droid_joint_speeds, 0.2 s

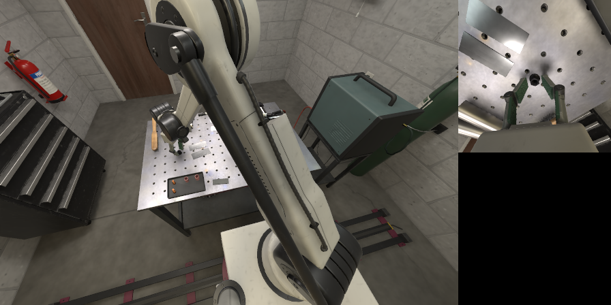R joints -30 44 143 0 90 -23, 599 330 22, 0 0 -100, -79 61 0, 32. Torso joints 363. Camera 52 183 671, 58 -14 -80, -23 -97 0

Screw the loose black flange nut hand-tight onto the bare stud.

[0.00, 0.02, 0.02, 0.00, 0.00, 0.00, 0.74, 0.000]
